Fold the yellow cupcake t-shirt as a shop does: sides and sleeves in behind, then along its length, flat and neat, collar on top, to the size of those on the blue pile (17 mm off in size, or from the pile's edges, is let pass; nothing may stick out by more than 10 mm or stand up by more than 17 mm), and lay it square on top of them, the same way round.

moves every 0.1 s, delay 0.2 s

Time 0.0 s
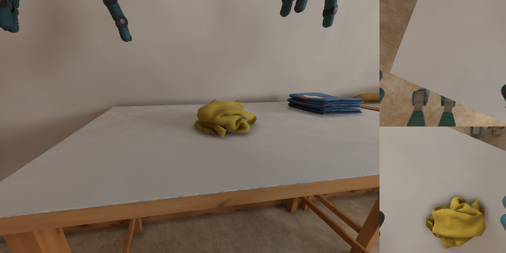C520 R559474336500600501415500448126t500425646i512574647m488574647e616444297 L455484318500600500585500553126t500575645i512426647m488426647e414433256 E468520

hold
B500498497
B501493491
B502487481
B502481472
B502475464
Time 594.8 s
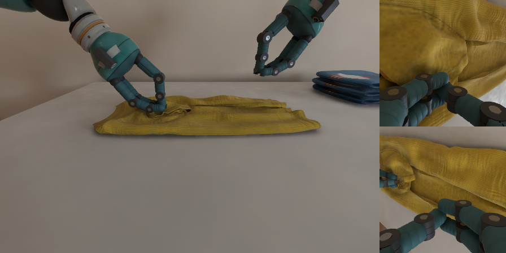C529 R538512335443581489579558521000t500495644i512503646m488503646e616467280 L484528326564577499577436501000t500502645i512498646m488499646e387469283 E500529

R507496498502488496500 L501488501
R507497498503487496500 L500488501t500504501i500497501m500497501
R507497498503486496500 L500487501501499501500t500514502i500487502m500487502
R507497498503486496500 L501487502502499502500t500530502i500472502m500472502
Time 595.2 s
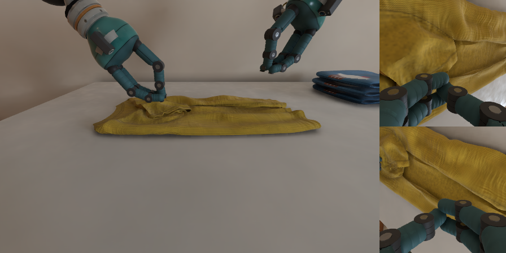C529 R541510334450585483577552537000t500495644i512503646m488503646e613466282 L484523326564577499577436500000t500502645i512498646m488499646e387467283 E500529

R507496497503486496500 L501487502502499503500t500539500i500462500m500462500
R508496497503486496500 L501487502503499504500t500530499i500471499
R508496497503485495500e495491504 L502486503503498505500i500481498m500481498
R507496497504485495500 L503486503503498505500t500506499i500492499m500492499
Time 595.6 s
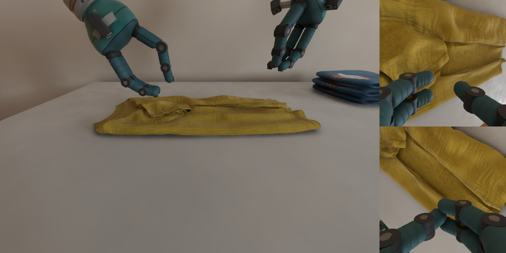C529 R545509333460589477570546555000t500495644i512503646m488503646e611465285 L484517327562578502578438500035t500528647i512475649m488475648e387463284 E500529

R508497497504485495500 L504486503503499505500
R508497497503484495500 L505485503503499505500e508484505
R508497497503484495500 L505485503503498505500
R508497497504484495500 L505485504504498505500
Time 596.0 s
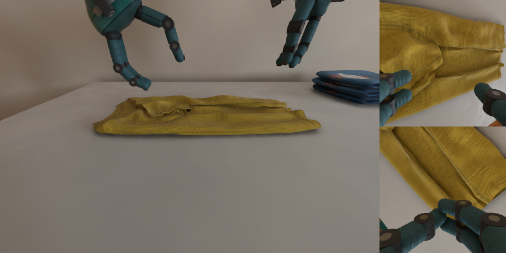C529 R549507331472593475558537572000t500495644i512503646m488503646e609462286 L485511328556582507583444499070t500544645i512457647m488457647e389458285 E500529

R508498496504483495500 L506486503503498505500
R508497496504483495500 L507485504503498505500
R508498496504483497500t500494501i500506501m500506501 L507485504503498505500
R508498496504483499500t500483502i500517502m500517502 L507485504504498506500
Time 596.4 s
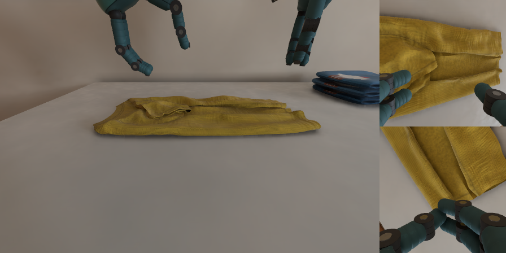C529 R552506330486596474541529587000t500495644i512503646m488503646e608460287 L488505330550586513587450499070t500544645i512457647m488457647e393452287 E500529

R509498496504483501500t500477501i500519501m500523501 L507485504504498506500
R509498495504483501500t500481500i500519500 L507485505503498505500
R509498495505482501500t500490500 L507485505503498505500
R508498496505482502500 L507485504504499505500
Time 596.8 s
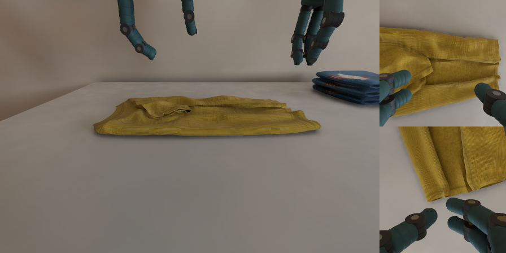C529 R556505328494597478517523596018t500481645i512515647m488517647e609459286 L490498332542589519591458499070t500544645i512457647m488457647e398447290 E500529

R508499496504482502500i500502500m500501500 L507485504504499506500
R509499496504482501500 L507485504503498506500
R509498496504483501500t500501500 L507484504503498505500
R508498495504483501500 L507484503504498505500t500504500i500496500m500496500
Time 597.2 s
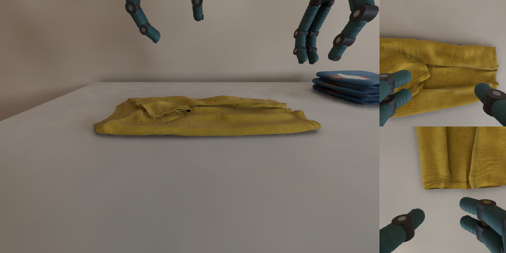C529 R560504326497599484490516598039t500471645i512527647m488527647e613459282 L493492334534591524594465499070t500544645i512457647m488457647e404442292 E500529

R508499495504483501500 L506484503504498505500t500512500i500487500m500487500
R508499496505483502500t500501500m500499500e510495489 L506485503503499505500t500520500i500480500m500480500
R508498496504483502500e510494488 L506485503503499504500t500526500i500479500m500477500e513486500
R508498496504483501500 L506485502503500504500t500520500i500483500m500480500
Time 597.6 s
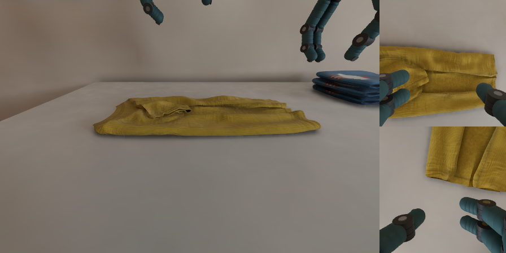C529 R564504324500599490464509593038t500472645i512527647m488527647e617458278 L496485336526592530596473500078t500548645i512453647m488453647e411437293 E500529

R508498496504483501500 L505485503503500504500t500511500i500487499
R507500495504484501500 L505487503503499504500t500504499
R507499496504484501500 L505485503503499504500t500501500m500499500
R508499496504484501500 L505486502503500504500
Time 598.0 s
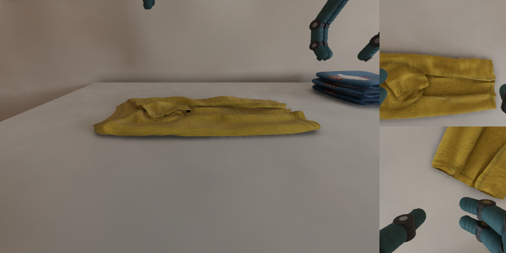C529 R567503323499600496441502581037t500473645i512527647m488526647e621456273 L498479337520592534598479500126t500574646i512429647m488427647e416432294 E500529

R507499496504485502500 L505486502503500503500
R507499496504485502500 L505487502503500503500
R507499496503485501500 L505486502503500503500
R507499496503486501500 L505487502503499503500
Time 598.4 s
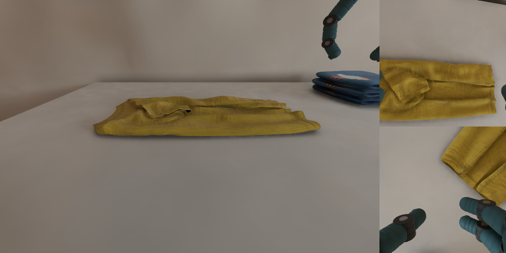C529 R571503321498600502424497565037t500473645i512527647m488526647e625455268 L500472338515591538599484500126t500575646i512426646m488426647e421428293 E500529

R506499497504487501500 L505488502502499503500
R506500497504487501500 L504488502502500503500
R505500497503487501500 L504488501503500503500
R505500496503487501500 L504489501503500503500
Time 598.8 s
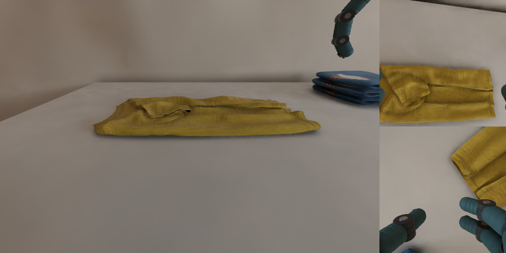C529 R573502320495600507412492546037t500473645i512527647m488526647e628454262 L502466339510590542599489500126t500575646i512426646m488426647e426424293 E500529

R505500497503488501500 L504490502502499503500
R505499497503489501500 L504489502502499503500
R505499497502489501500 L504490502502500503500
R505500497502489501500 L503491501502500502500
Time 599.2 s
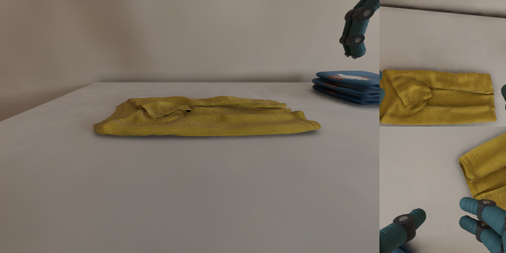C529 R576502318491599511404489526037t500473645i512527647m488526647e631452256 L504461340505589546600494500126t500575646i512426646m488426647e432420292 E500529

R504500498503490501500 L503491501502500502500
R504500498503491501500 L503491502502500502500
R504500497502491500500 L503492501502500502500
R504500498502492500500 L503493501501500502500
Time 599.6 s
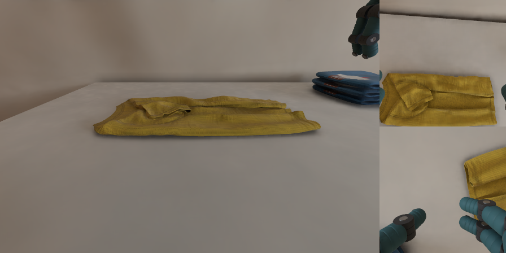C529 R578502317489598513401487511037t500473645i512527647m488526647e633451252 L505457341503588548600497500126t500575646i512426646m488426647e434419291 E500529

R502500499
hold
hold
R500500500500500500500
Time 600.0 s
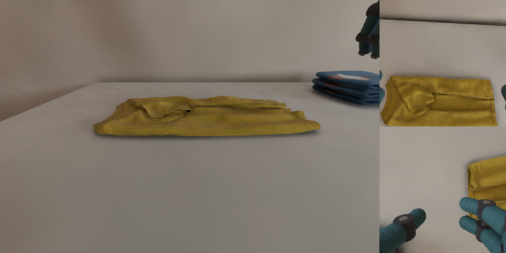C529 R579502316487598515401487500037t500473645i512527647m488526647e634450249 L507454341500587549600500500126t500575646i512426646m488426647e437417291 E500529

hold
R496500500500497500500t500505500i500494500m500495500 L498502498t500495500i500506500m500505500
R489500501499494499500 L494507496498500498500
R482500501499491498500t500502500i500499500m500499500 L490512495496500496500t500496500i500505500
R478501501499489498500t500503499i500497499m500496499e492506520 L488514494496501495500t500496500i500505500m500503499
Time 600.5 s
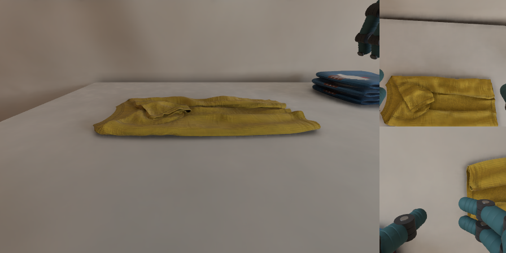C529 R578502316487598514401487497032t500475645i512524647m488524647e633450250 L506455341501587549600499500126t500572646i512429647m488429647e436418291 E500529

R477501501499488498500t500499500i500499500m500499500 L487515492495501495500i500505500m500503500e477507500
R476501501499487497500t500503499i500496499m500496499 L487517491495501495500t500497500i500505500m500504500
R475502502500487497500t500506499i500494499m500495499 L487517491495501495500t500497500i500504500m500504500
R473504502499486497500t500509498i500493498m500493498 L486521491494501494500t500497500i500504500m500504500
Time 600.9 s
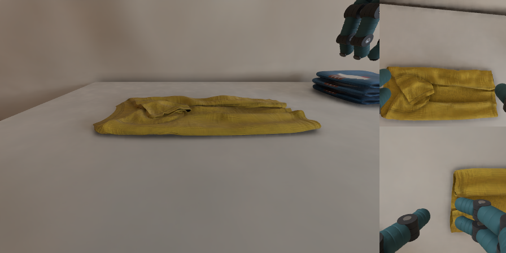C529 R567502317488599510403491479027t500477645i512521647m488521647e629454261 L500462337509590542600491499115t500567646i512437647m488434647e425422291 E500529

R472503502499484497500t500499501i500502500m500502500 L486521491493501494500t500497500i500504500m500504500
R471504502499483497500i500504501m500504501 L486522490493502494500t500497500i500505500m500504500
R471504502499483496500 L487523489493502493500t500497500i500505500m500504500
R471505502499483496500 L488524489493501493500t500497500i500505500m500504500
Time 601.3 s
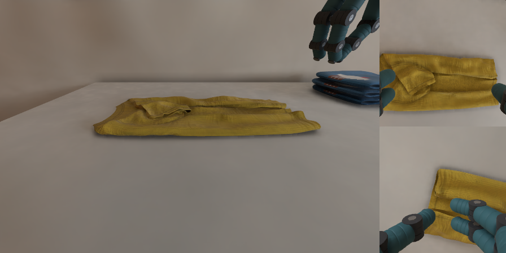C529 R556504317491599507409494459019t500482644i512517646m488518646e624457270 L495470333516592535599483499107t500564646i512441647m488439647e417426291 E500529

R470505502499483497500 L489525490493501493500t500497500i500505500m500504500
R471506502499482497500 L491526489493501493500t500497500i500505500m500504500
R472506502499481497500 L493527489492502493500t500497500i500505500m500504500
R472507503499481498500 L495527489492502492500t500496500i500505500m500504500e482517495
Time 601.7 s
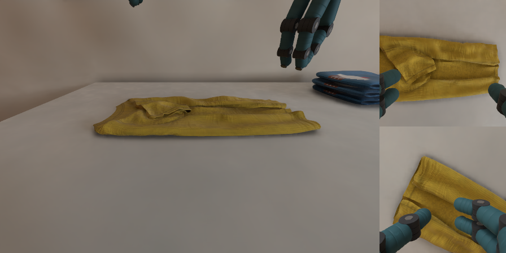C529 R544506318495600503422498437025t500478645i512520647m488521647e614461282 L490481328527593525596473499098t500560646i512447647m488443647e406434290 E500529

R473508503500482499500 L496527490493502492500t500496499i500505500m500504500e484516495
R474510502500482499500 L497527489495502492500t500496499i500505500m500504500
R475510502500482499500 L499526489496502491500t500496500i500505500m500504500
R476513503500483499500 L499527490496502491500t500496500i500505500m500504500
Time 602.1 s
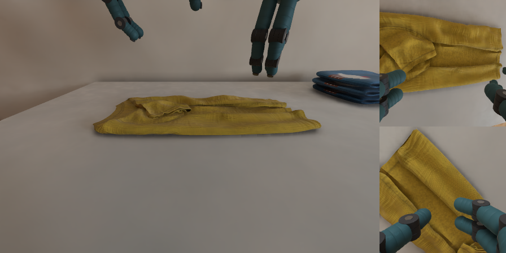C529 R532509319498600501443500418025t500478645i512520647m488521647e603464290 L488493323538591514592462500088t500555646i512452647m488448647e398441288 E500529

R478513503500483500500e482504509 L499525491497502492500t500496500i500505500m500504500
R479513503500484500500 L500525491497502492500t500496500i500505500m500504500
R481513502500485500500 L500524491497501492500t500496500i500505500m500504500
R482513502500486500500 L499523492497501493500t500496500i500505500m500505500
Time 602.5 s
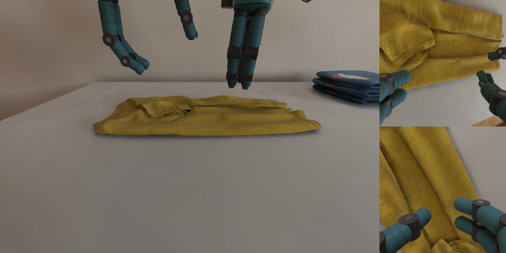C529 R521514320499600501467500406025t500478645i512520647m488521647e594467296 L488504318550586508587450500079t500551645i512458647m488452647e391450285 E500529

R483512503500487500500 L499521493497502494500t500496500i500505500m500505500
R485512502500487500500 L499520493498502494500t500496500i500505500m500505500
R487511502500488499500 L500518494498501494500t500496500i500505500m500505500
R489510502500490499500 L500516495498501495500t500495500i500505500m500505500
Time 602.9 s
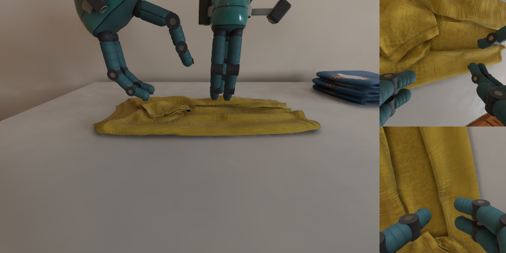C529 R513521322499600500490500401025t500478645i512520647m488521647e584470299 L488515314560580503580440500068t500546646i512464647m488458647e386459282 E500529

R492507501500493500500 L500512497499501496500t500495500i500505500m500505500
R496504500 L500506498t500495500i500505500m500505500e498501498
R499501500 L500501499t500495500i500505500m500505500
Lt500495500i500505500m500505500
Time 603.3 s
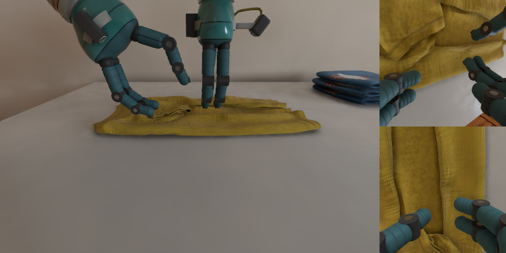C529 R509524322500600500501500400025t500478645i512520647m488521647e581472300 L488520313564577501577436500058t500541646i512469647m488463647e385463281 E500529

Lt500495500i500505500m500505500
Lt500495500i500505500m500505500
Lt500495500i500505500m500506500
R501499500 Lt500495500i500505500m500506500
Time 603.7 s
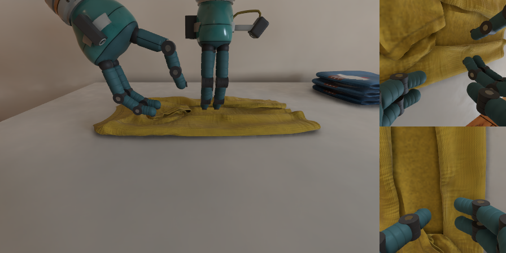C529 R509524322500600500500500400025t500478645i512520647m488521647e581472300 L488520313564577501577436500047t500535646i512475647m488468647e384463281 E500529

Lt500495500i500505500m500506500
Lt500495500i500505500m500506500
Lt500495500i500505500m500506500
Lt500495500i500505500m500506500
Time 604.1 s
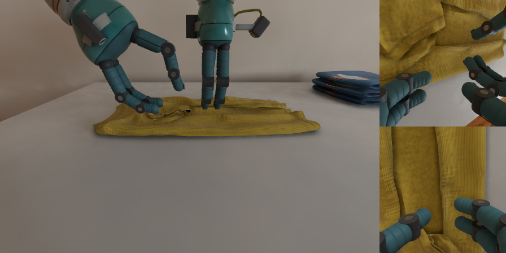C529 R509524322500600500500500400025t500478645i512520647m488521647e581472300 L488520313564577501577436500035t500529646i512480647m488475647e384463281 E500529

Lt500495500i500505500m500506500
Lt500495500i500505500m500506500
Lt500495500i500505500m500506500
Lt500495500i500505500m500506500
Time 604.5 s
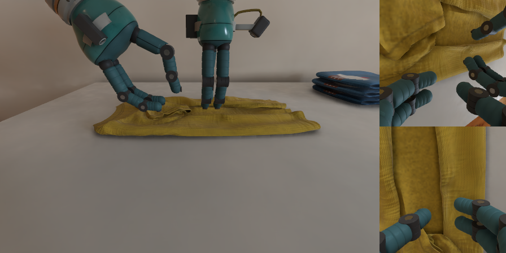C529 R509524322500600500500500400025t500478645i512520647m488521647e581472300 L488520313564577501577436500022t500523646i512486647m488482647e385463281 E500529

Lt500495500i500505500m500506500
Lt500495500i500505500m500506500
Lt500495500i500505500m500506500
Lt500495500m500506500
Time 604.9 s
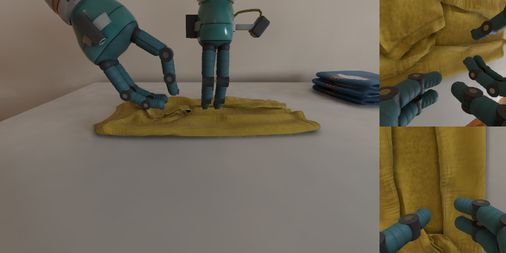C529 R509524322500600500500500400025t500478645i512520647m488521647e581472300 L488520313564577501577436500010t500517646i512491647m488489647e385463281 E500529

Lt500495500
R498500500 Lt500495500
R495501499 L501501500t500495500
R493502499 Lt500495500
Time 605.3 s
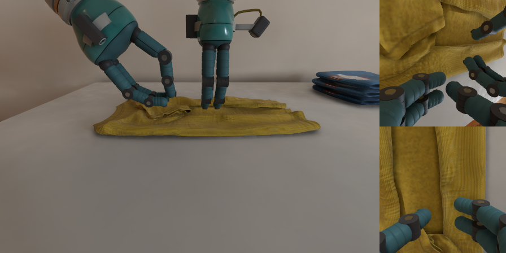C529 R509524322500600500500500400025t500478645i512520647m488521647e581472300 L488520313564577501577436500000t500511646i512495647m488495647e384463281 E500529

R492503499 L501502500499500500500t500498499i500502499m500503499
R493504499 L502502500t500495498i500505498m500505498
R495505499 L502502499t500493496i500507497m500507497
R498507499 L502501499t500491495i500508496m500508496
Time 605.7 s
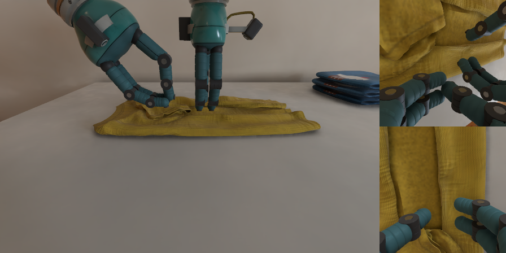C529 R506525322500600500500500400025t500478645i512520647m488521647e578473301 L489521313564577500577436501000t500507645i512497646m488497647e385463282 E500529

R499508500 L502502499t500497499i500502499m500502499
R499509500 Lt500499500i500501500m500501500
R500509500 L501502500
R500509500 L502502499t500499499m500501499
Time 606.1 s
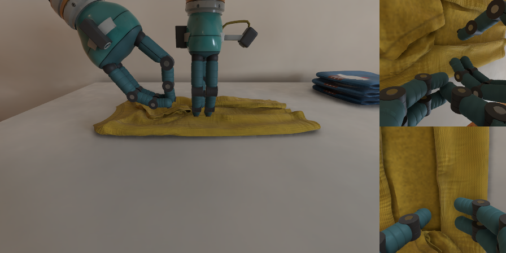C529 R505528321500600500500500400025t500478645i512520647m488521647e577474301 L490521312564577500577436501000t500506645i512498646m488498646e385464282 E500529

R500508500 Lt500499499i500501499m500501499
R500506500
hold
hold
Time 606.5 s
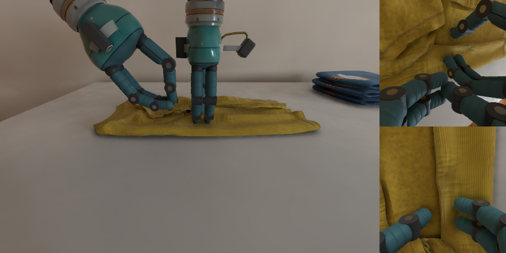C529 R505532321500600500500500400025t500478645i512520647m488521647e577476300 L490522312564577500577436501000t500507645i512497646m488497646e386464282 E500529

hold
R500500499t500502500i500499500m500499500
Rt500505499i500496499m500496499
R500501499t500501500i500499500m500499500
R500501498t500504499i500497499m500497499
Rt500502501i500498501m500498501
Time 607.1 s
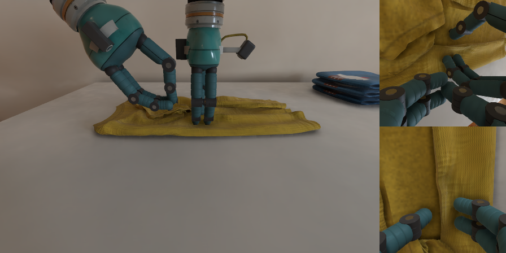C529 R505532321500600500500500400022t500480645i512519646m488520646e577477300 L490522312564577500577436501000t500507645i512497646m488497646e386464282 E500529

R500500499t500504501i500496501m500496501
R500500499t500504501
R500500498t500505500i500495500m500495500
Rt500506500i500494500m500494500
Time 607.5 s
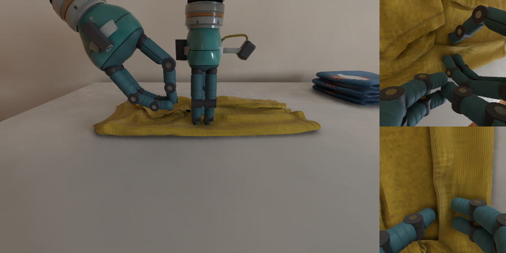C529 R505532321500600500500500400017t500483646i512517647m488517647e577477300 L490522312564577500577436501000t500507645i512497646m488497646e386464282 E500529

Rt500506500i500494500m500494500
Rt500506500i500494500m500494500
Rt500506500i500494500m500494500
Rt500506499i500494499m500494499
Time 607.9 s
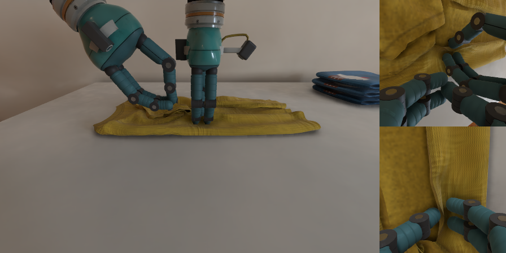C529 R505532320500600500500500400005t500490646i512511647m488511647e578477300 L490522312564577500577436501000t500507645i512497646m488497646e386464282 E500529

R500501499t500506499i500493499m500493499
Rt500503499i500493499m500492499
R500501500i500493499
Rt500507497i500495497m500494497
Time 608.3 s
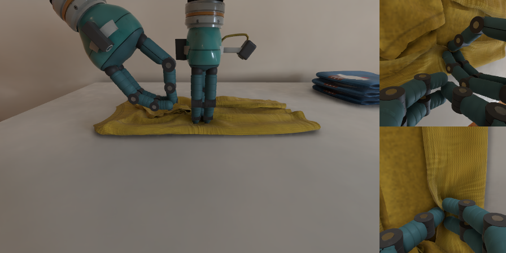C529 R505532320500600500500500400000t500493647i512507648m488508648e578477300 L490522312564577500577436501000t500507645i512497646m488497646e386464282 E500529

Rt500512495i500492496m500492496
Rt500517492i500489494m500489494
hold
Rt500515493
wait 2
R500500501
R500499502
R500498502
